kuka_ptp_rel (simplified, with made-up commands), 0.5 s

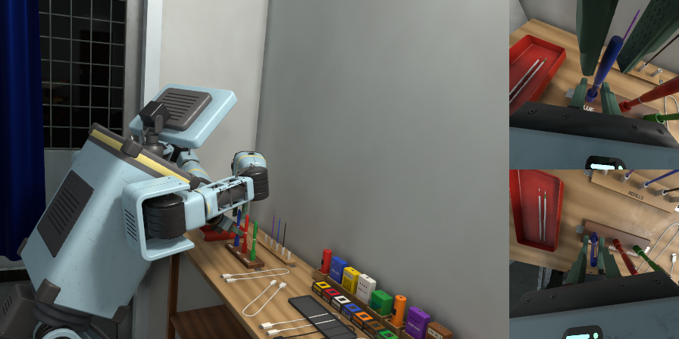R joints 127 -9 -94 58 -80 90 -135, 537 103 146, 0 1 -100, 38 -93 -1, 30. L joints 134 21 -128 124 29 -81 125, 537 105 76, 83 4 -56, 5 -100 -1, 26. Torso joints 375. Base. Camera -399 -1254 678, 58 79 -21, 82 -57 9

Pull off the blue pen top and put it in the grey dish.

R: PTP_REL {A1 0.12, A2 -0.01, A3 0.08, A4 0.03, A5 0.05, A6 0.09, A7 0.05}
R: GRIP(0.0)
L: GRIP(0.0)
